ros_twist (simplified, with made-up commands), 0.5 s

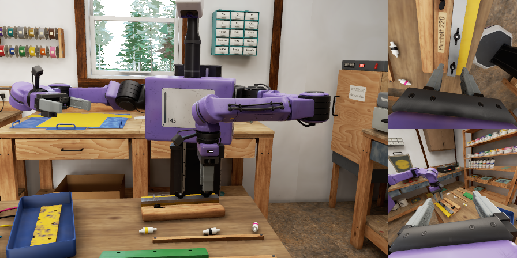R 482 -266 274, 32 95 -7, 95 -31 5, 94. L 458 119 67, 0 0 -100, -96 -26 0, 42. Camera 1385 232 413, -97 -16 -20, -17 99 2

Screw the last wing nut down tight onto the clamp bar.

right_twist: {linear: {x: 0.000, y: 0.000, z: 0.000}, angular: {x: 0.00, y: 0.00, z: 0.00}}
right_gripper: {position: 0.094}
left_twist: {linear: {x: 0.088, y: -0.125, z: -0.002}, angular: {x: 0.00, y: 0.00, z: -1.56}}
left_gripper: {position: 0.042}
